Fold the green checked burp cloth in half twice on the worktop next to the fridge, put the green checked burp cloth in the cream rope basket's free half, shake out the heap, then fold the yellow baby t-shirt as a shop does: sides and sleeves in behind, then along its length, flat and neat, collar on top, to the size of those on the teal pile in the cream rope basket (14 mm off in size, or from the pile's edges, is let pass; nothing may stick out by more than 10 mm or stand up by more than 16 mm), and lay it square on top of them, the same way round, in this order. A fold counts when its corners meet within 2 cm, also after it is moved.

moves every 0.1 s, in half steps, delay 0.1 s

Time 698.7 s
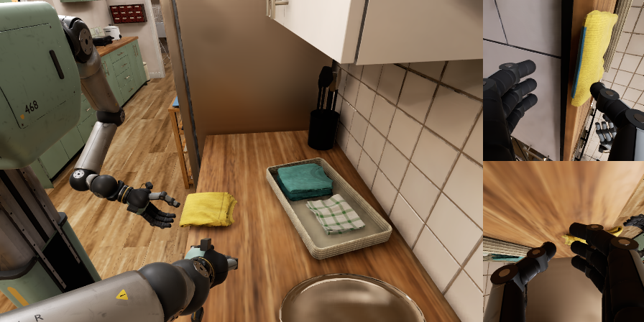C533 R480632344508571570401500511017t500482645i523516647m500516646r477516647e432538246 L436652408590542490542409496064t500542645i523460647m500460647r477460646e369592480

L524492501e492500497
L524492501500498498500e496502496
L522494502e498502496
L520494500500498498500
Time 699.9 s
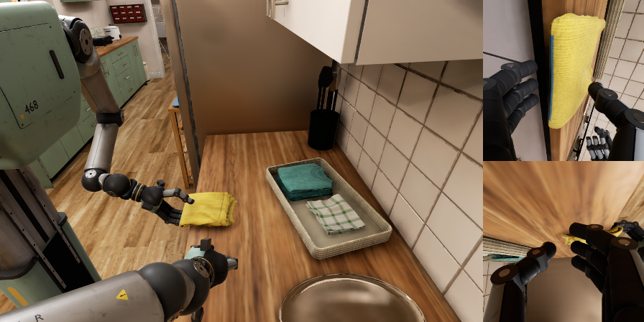C533 R480632344508571570401500511017t500482645i523516647m500516646r477516647e432538246 L449648408591541493541409497060t500539645i523462647m500462647r477462646e368593479

L502496502t500499500i500501500m500501500r500501500
L502496502t500496500i500502500m500502500r500502500
Lt500498500i500502500m500502500r500502500
Lt500499500i500501500m500501500r500501500
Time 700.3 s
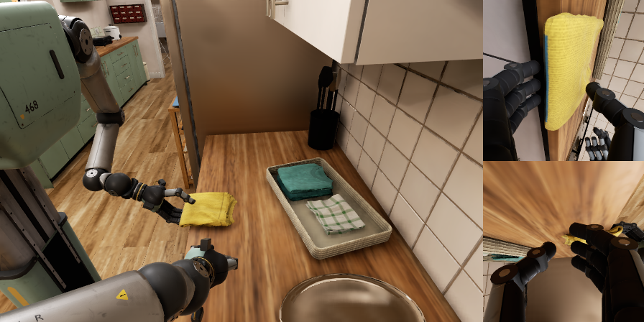C533 R480632344508571570401500511017t500482645i523516647m500516646r477516647e432538246 L450648408591541493541409497053t500536645i523465647m500465647r477465646e369593479

Lt500496500i500502500m500503500r500502500
Lt500498500i500502500r500502500
Lt500495500i500505500m500505500r500505500
Li500505500r500505500
Li500501500m500502500r500501500
Lt500499500i500501500r500501500
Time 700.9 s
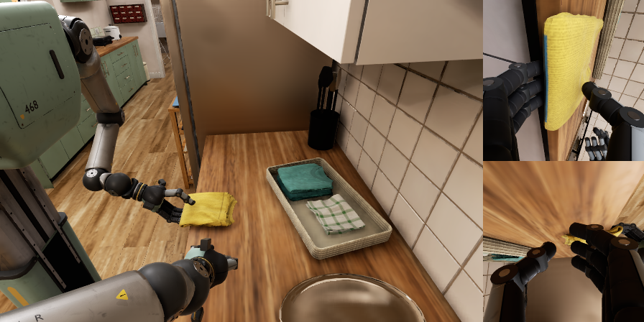C533 R480632344508571570401500511017t500482645i523516647m500516646r477516647e432538246 L450648408591541493541409497043t500531645i523470647m500470647r477470647e369593479

Lt500497500i500503500m500504500r500503500
Li500502500m500502500r500501500
Lt500499500i500501500m500501500
Lt500498500i500502500m500502500r500503500
Lt500497500r500502500
Lt500499500i500501500m500501500r500501500
Li500501500r500501500
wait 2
L498494500
L496490500500498498500e485500496
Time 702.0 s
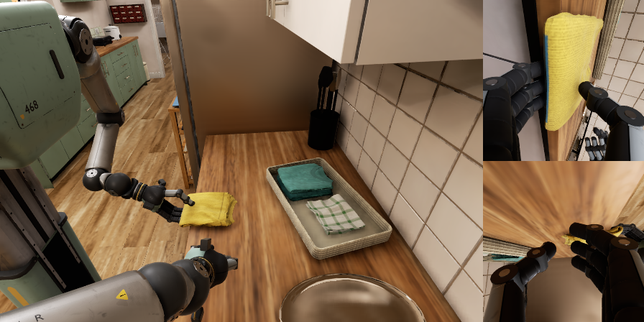C533 R480632344508571570401500511017t500482645i523516647m500516646r477516647e432538246 L450648408591541493541409497036t500527645i523474647m500474647r477474647e369593479

L496488500500498496500e479498494
L498490500500500496500t500498500i500502500m500502500r500502500e481498496
L498492502500500496500t500495500i500505500m500505500r500505500
L496496502500500496500i500505500m500505500
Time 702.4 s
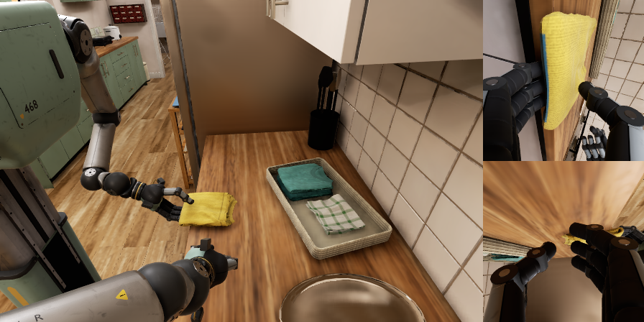C533 R480632343508571570401500511017t500482645i523516647m500516646r477516647e432538246 L449645408592539494539408498035t500527645i523474647m500474647r477474646e366593478

L496496502t500495500i500505500m500505500r500505500
L496498500500500498500t500495500i500505500m500505500r500505500
L496498500500500498500t500495500i500505500m500505500r500505500
L496498500500500498500t500495500i500505500m500505500r500505500
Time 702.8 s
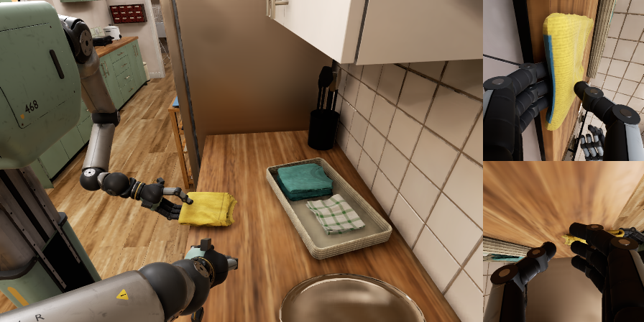C533 R480632344508571570401500511017t500482645i523516647m500516646r477516647e432538246 L449645408593537494537407498023t500521645i523480647m500481647r477480647e365593478

L496496502t500495500i500505500m500505500r500505500
Lt500495500i500505500m500505500r500505500
L498500502t500495500i500505500m500505500r500505500
L496502500t500495500i500506500m500506500r500505500
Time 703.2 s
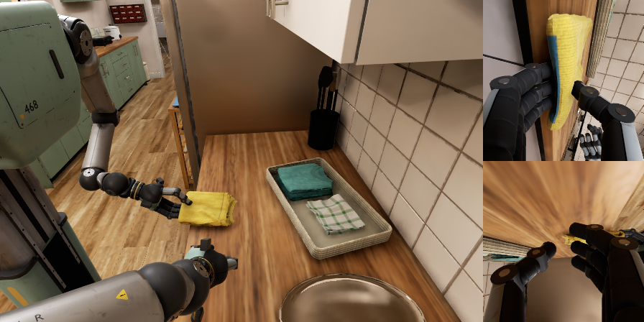C533 R480632344508571570401500511017t500482645i523516647m500516646r477516647e432538246 L449645408593537494536407498012t500516645i523486647m500486647r477486647e365593478

L496502500t500495500i500506500m500506500r500505500
L496502500t500495500i500506500m500506500r500505500
L496502502t500495500i500506500m500506500r500505500
L496502502t500494500i500506500m500507500r500505500
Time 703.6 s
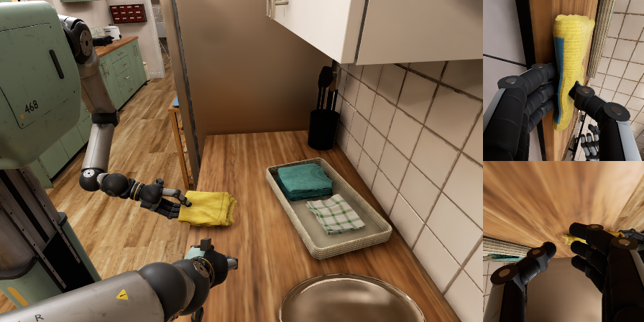C533 R480632344508571570401500511017t500482645i523516647m500516646r477516647e432538246 L448645408593536494536407498003t500512645i523492647m500491647r477491647e365593478

L496502500t500493499i500506499m500508499r500506500
Lt500498499i500506499m500506498r500506500
Lt500496498i500502499r500504499
Lt500489495i500504498m500510496r500504498
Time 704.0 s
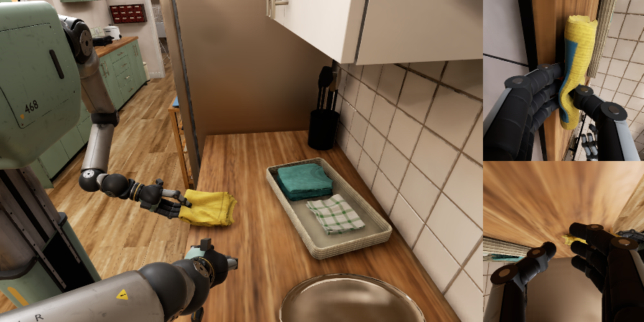C533 R480632344508571570401500511017t500482645i523516647m500516646r477516647e432538246 L448646408593536494536407498002t500512647i523497647m500492649r477496647e364593478

Lt500482492i500507497m500512495r500506497
Lt500478489i500509495m500515493r500508495
Li500508496r500507496
Lm500516493r500505497
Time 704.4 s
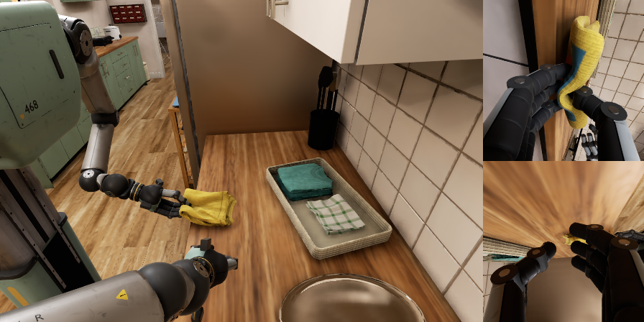C533 R480632344508571570401500511017t500482645i523516647m500516646r477516647e432538246 L448646408593536494536407498001t500510646i523501645m500491649r477501645e364593478

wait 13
Lt500483491i500504498m500516493r500502499
Lt500485493i500502499m500514494r500501500
Lt500488495i500501500m500513495r500499501
Lt500489496
Lt500490496i500501500m500512496r500499501
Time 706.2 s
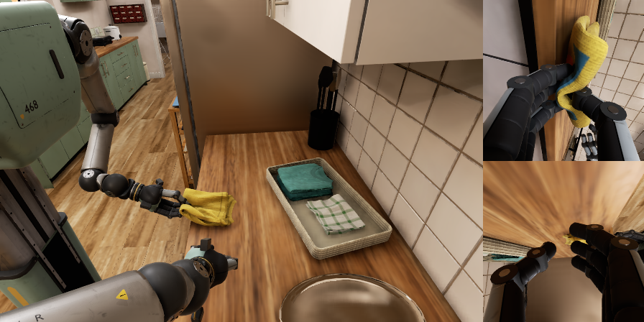C533 R480632344508571570401500511017t500482645i523516647m500516646r477516647e432538246 L448646408593537494536407498001t500509645i523501645m500490649r477501645e364593478

Lt500491496i500501500r500499500
Lm500511496r500499500
Lt500492497i500501500r500499500
Li500501499
hold
Lt500493497
hold
Li500500501m500510496r500499500
Lt500503501i500486505m500499500r500486505
Lt500526506i500456508m500476504r500451508
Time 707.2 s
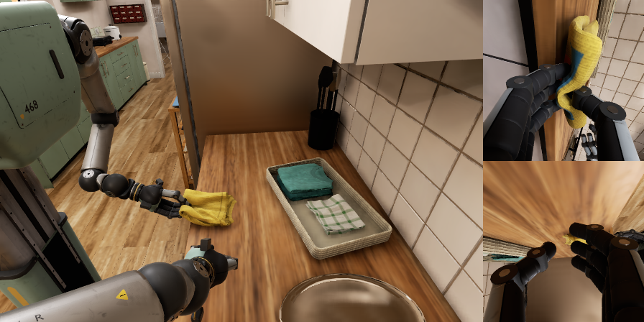C533 R480632344508571570401500511017t500482645i523516647m500516646r477516647e432538246 L448646408593536494536407498001t500509646i523499647m500490649r477498646e364593478

Lt500548505i500419495m500455503r500428500
Lt500558499i500415481m500448499r500419482
Lt500540497i500445481m500462496r500444479
Lt500528494i500475486m500473493
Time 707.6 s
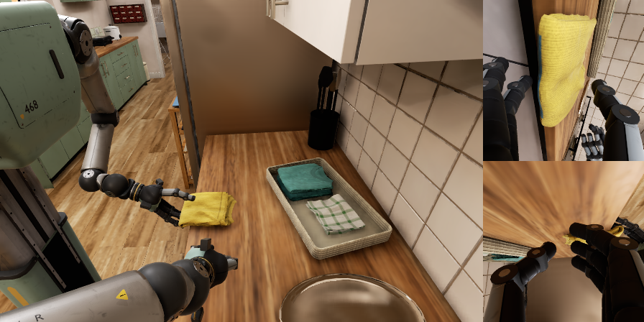C533 R480632344508571570401500511017t500482645i523516647m500516646r477516647e432538246 L448646408593536494536407498089t500553652i523418644m500446653r477422645e364593478

Lt500516495i500491493r500487491
Lt500511496i500491493r500491493
Lt500508497i500493494
L498500502500500498500t500501498m500502499
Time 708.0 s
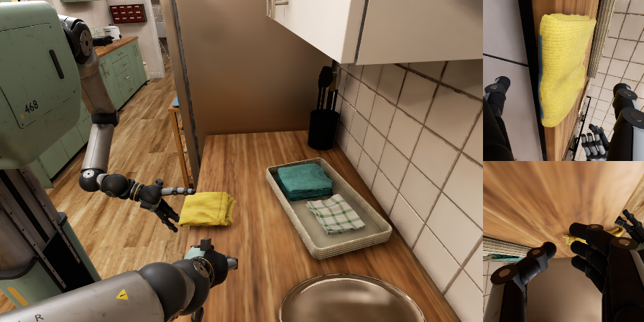C533 R480632344508571570401500511017t500482645i523516647m500516646r477516647e432538246 L448646408593536494536407498126t500573646i523401632m500427647r477400631e364593478

Lt500495499m500506500
Lt500491500m500509500
L500500500t500490500i500499499m500510500
Lt500490500m500510500
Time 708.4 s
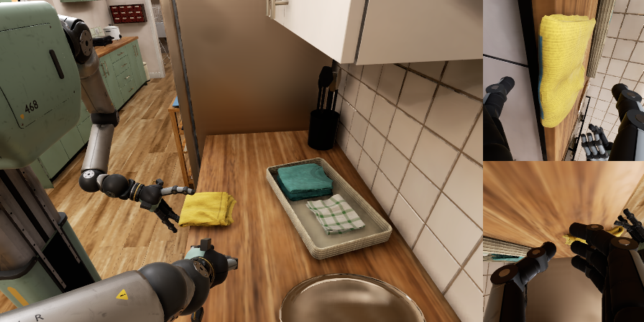C533 R480632344508571570401500511017t500482645i523516647m500516646r477516647e432538246 L448646408593536494536407498116t500568646i523398630m500435647r477398629e364593478

L500500502t500492499m500510499
Lt500493499m500511500
L500500502t500494499m500511500
Lt500494500m500512500
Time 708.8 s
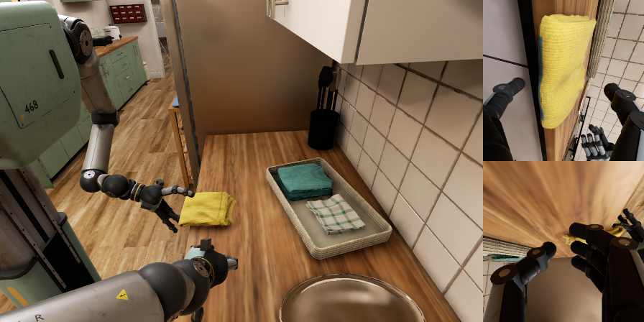C533 R480632344508571570401500511017t500482645i523516647m500516646r477516647e432538246 L448646408593536494536407498094t500559645i523397629m500447647r477398629e365593477

L498500500t500493500m500512500
L498500500t500492500m500512500
L500500500t500491500m500512500
L500500500t500491500m500512500
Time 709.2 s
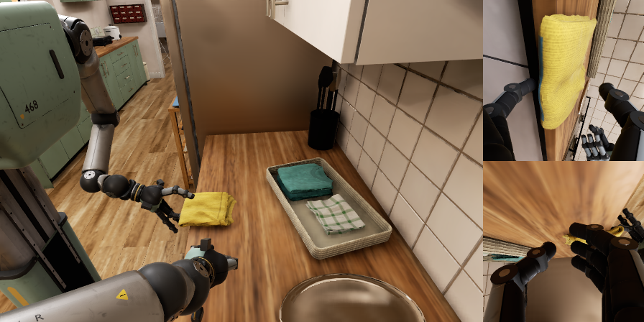C533 R480632344508571570401500511017t500482645i523516647m500516646r477516647e432538246 L449646408593536494536407498073t500552645i523397629m500461647r477398629e365593477

Lt500491500m500511500
L498500502t500491500m500505500
L498502502t500491500m500504500
Lt500490500
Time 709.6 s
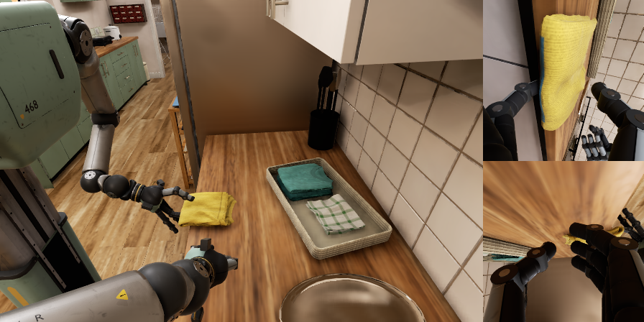C533 R480632344508571570401500511017t500482645i523516647m500516646r477516647e432538246 L449647408593536494536407498053t500542645i523397629m500472647r477398629e365593477

L500500500t500489500m500502500
Lt500495500
L500500500t500497499i500502502m500508498r500501501
Lt500498500i500500501m500501500r500500499
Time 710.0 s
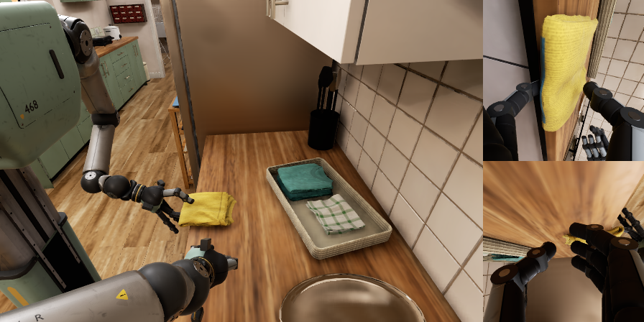C533 R480632344508571570401500511017t500482645i523516647m500516646r477516647e432538246 L449647408593536494536407498042t500533645i523397629m500474647r477398629e365593477

Lt500495500m500499500
L500500502t500497500m500502500r500500499
Lt500499500m500498501r500499499
Lt500498500i500499499
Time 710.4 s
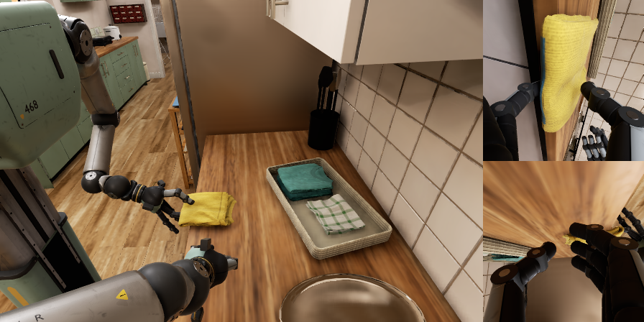C533 R480632344508571570401500511017t500482645i523516647m500516646r477516647e432538246 L450647408593536494536407498036t500530645i523398630m500476646r477398629e365593477

L498500500r500500501
Lm500499500r500500501
Li500498498
Lt500499500
hold
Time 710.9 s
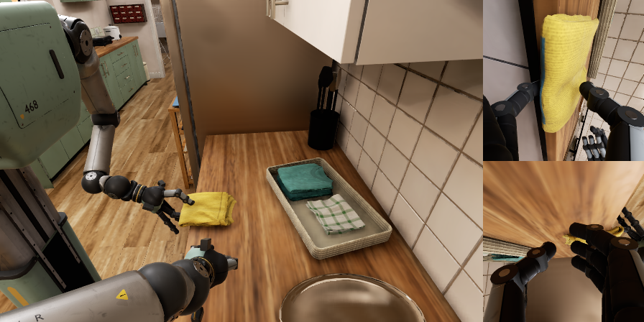C533 R480632344508571570401500511017t500482645i523516647m500516646r477516647e432538246 L450647408593536494536407498036t500528645i523399631m500474647r477397629e365593477

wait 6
Lt500497500i500498498m500502500
L496496500t500496499i500499499m500506498
Lt500499500i500498498m500502500
Lt500496500i500498498m500504500
L496498502t500496500m500503500
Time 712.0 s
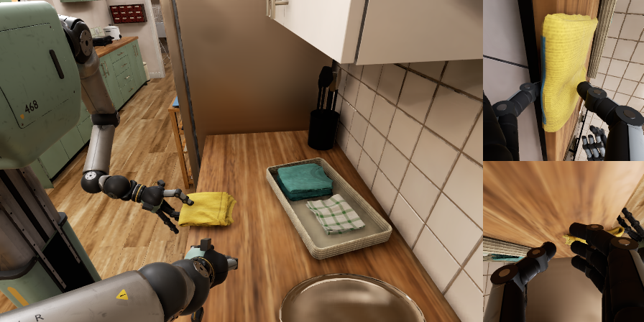C533 R480632344508571570401500511017t500482645i523516647m500516646r477516647e432538246 L449647408593536494536407498030t500526645i523400631m500478646r477398629e365593477

Lt500495500m500505500
L496498500t500495500m500505500
L496498500t500499500m500501500
Lt500496499i500498499m500505498r500501501
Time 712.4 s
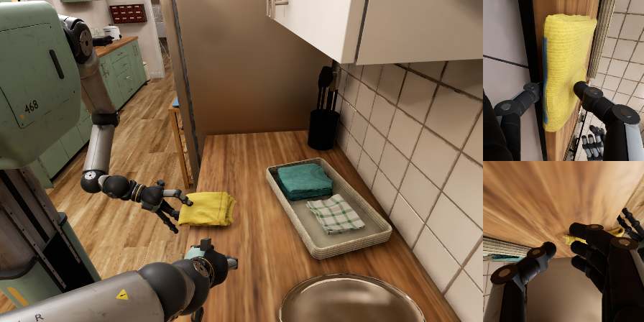C533 R480632344508571570401500511017t500482645i523516647m500516646r477516647e432538246 L449647408593536494536407498021t500521645i523400632m500482646r477398629e365593477

Lt500499500i500497498m500501500r500500499
Lm500501500
Lt500497499i500501500m500505499r500501500
Lt500493498i500505504m500511496r500503502
